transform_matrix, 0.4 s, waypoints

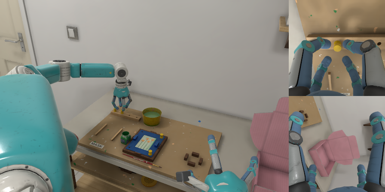R 438 -284 361, 59 78 -22, 78 -48 40, 126, tips 0 -73 123, 72 0 123, 0 72 123, -72 0 123. L 477 509 73, 0 1 -100, 100 -9 0, 33, tips 0 23 123, 23 0 123, 0 -23 123, -23 0 123. Base. Camera 104 -590 771, 37 80 -48, 91 -41 1
right matrix: -0.209 0.779 0.591 0.438 0.408 -0.480 0.777 -0.284 0.889 0.403 -0.218 0.361; gripper: 0.126; thumb: 0.000 -0.073 0.123; index: 0.072 0.000 0.123; middle: 0.000 0.072 0.123; ring: -0.072 0.000 0.123
left matrix: 0.091 0.996 -0.004 0.477 0.996 -0.091 0.008 0.509 0.007 -0.004 -1.000 0.073; gripper: 0.033; thumb: 0.000 0.023 0.123; index: 0.023 0.000 0.123; middle: 0.000 -0.023 0.123; ring: -0.023 0.000 0.123
base: 0.000 0.000 0.000

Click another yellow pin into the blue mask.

right matrix: -0.209 0.779 0.591 0.438 0.407 -0.480 0.777 -0.284 0.889 0.403 -0.217 0.361
left matrix: 0.095 0.995 0.002 0.477 0.995 -0.095 0.010 0.509 0.010 0.001 -1.000 0.051; gripper: 0.019; thumb: 0.000 0.014 0.123; index: 0.015 0.000 0.123; middle: 0.000 -0.017 0.123; ring: -0.014 0.000 0.123
